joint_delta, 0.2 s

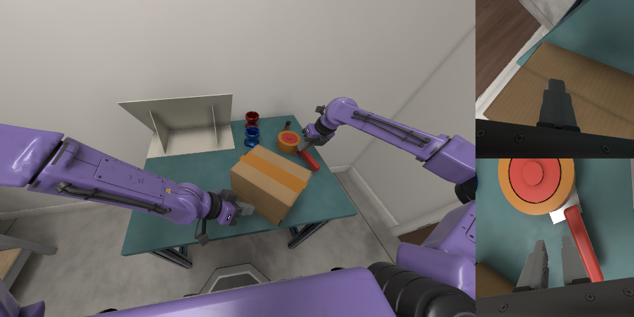R joints 115 69 62 98 -55 -82 -129, 550 -352 91, 22 16 -96, -1 -99 -16, 22. L joints 144 12 39 138 -62 20 23, 314 -73 96, 8 -78 -62, 82 41 -41, 0. Torso joints 640. Base. Head -8 50. Camera 126 -11 572, 64 -9 -77, -14 -99 0

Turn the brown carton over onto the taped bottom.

R503396464378776324649500 B500500500
